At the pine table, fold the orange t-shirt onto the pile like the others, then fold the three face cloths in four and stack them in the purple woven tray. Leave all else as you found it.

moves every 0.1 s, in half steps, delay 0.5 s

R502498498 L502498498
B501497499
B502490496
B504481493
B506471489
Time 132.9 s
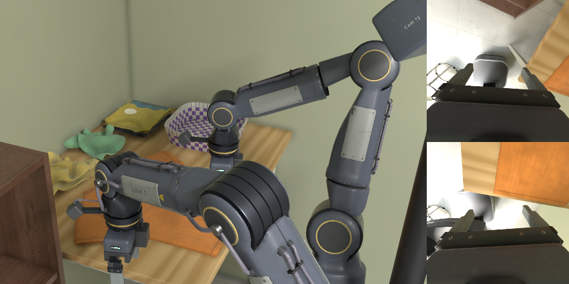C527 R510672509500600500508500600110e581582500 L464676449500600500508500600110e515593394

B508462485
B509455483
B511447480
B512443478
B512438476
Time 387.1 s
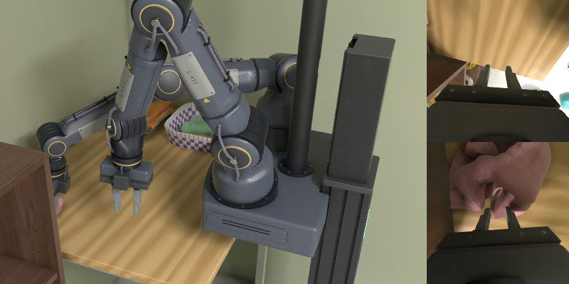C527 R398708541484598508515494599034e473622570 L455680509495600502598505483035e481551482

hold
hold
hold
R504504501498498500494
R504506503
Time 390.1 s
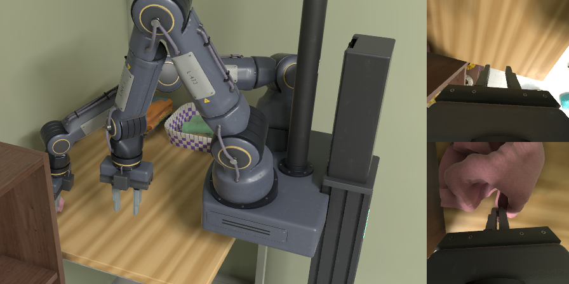C527 R399708545485599508510494599004e472617573 L455680509495600502598505483035e481552482

R535486524501472496500
R537488523501470496500
R540490525503470496500
R540490527503470496500
R542490527501468496500
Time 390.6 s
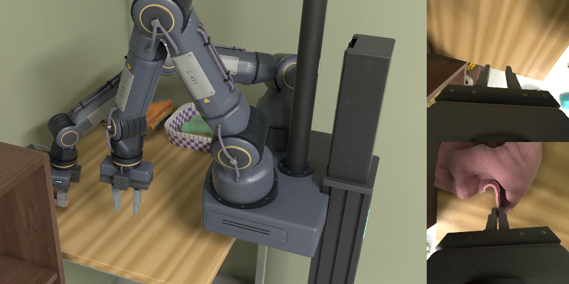C527 R404705548485599507494492600004e472607578 L455680509495600502598505483035e481551482

R542492527502470498500
R542496527504472498500
R544498529503470496500
R544500529501470496500
R546502530501468496500
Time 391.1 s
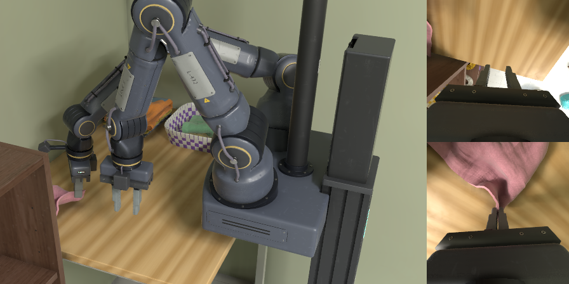C527 R414702555488599505464491593003e474596587 L455680509495600502598505483035e481552482

R549502532503468496500
R551502534504468498500
R551504534502470498500
R551504534502472498500
R553504534501474496500
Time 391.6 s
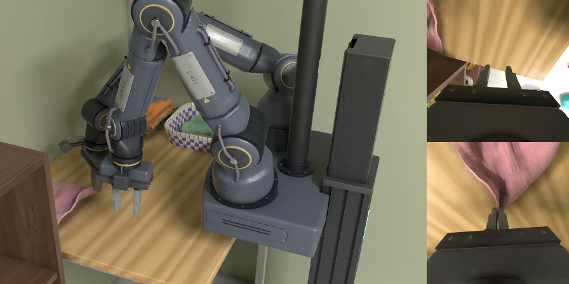C527 R425701562490599504439491579003e476588595 L455680509495600502598505483035e481552482

R552506532501478496500
R550506532502482498500
R552506530502484498500
R556506531502486498500e512486519
R559508533500490498500
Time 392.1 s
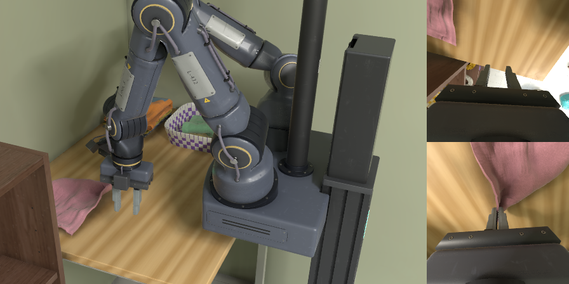C527 R438702571491600503419491558003e480583603 L455680509495600502598505483035e481552482

R561508532500490500500
R561510532500490500500
R560510530500492498500
R554508527500494498500
R545506522500494500500
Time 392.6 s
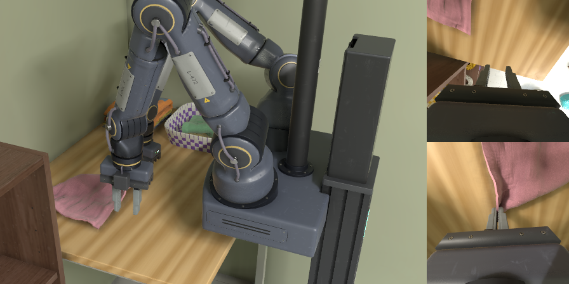C527 R453704580493600503410492543003e483578608 L455680509495600502598505483035e481552482

R535506518502496500500
R522504511
R511502505500498500500
hold
hold
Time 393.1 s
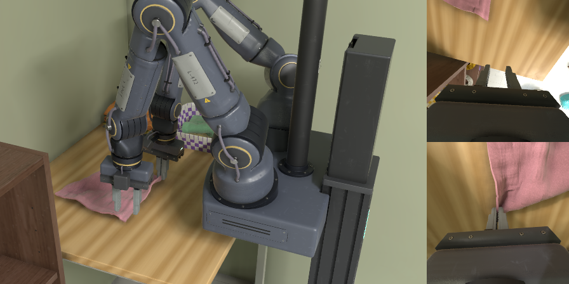C527 R468707588494600502407493536003e486574607 L455680509495600502598505483035e481552482

hold
hold
hold
hold
R502500500
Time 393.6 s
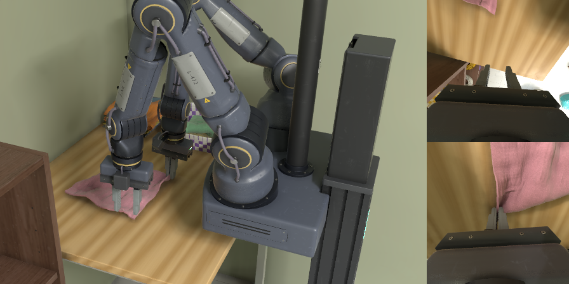C527 R473708591494600502406493534003e487573602 L455680509495600502598505483035e481552482

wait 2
L502504518500502500500
L501514536500504502500
L500524561500508502500
L498534581501510504500
L497542589501510504500
R502500502 L499544589501512504500
L502542574500510502500
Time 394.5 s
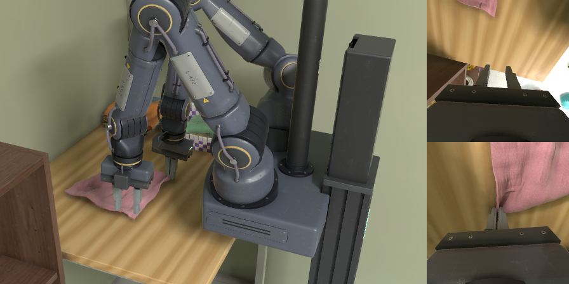C527 R473708591494600503406493534003e487573602 L455681511495600502598505482035e480552483

L500540561500508502500
L499540540502506502500
L501540526502506502500
L500540518500504500500
L500536514500504500500
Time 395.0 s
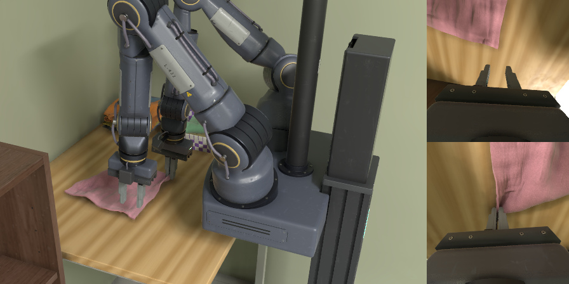C527 R473708591494600502406493534003e487573602 L454692533493600502596508473035e467558506

L501530508
L501520506
hold
L502502500
hold
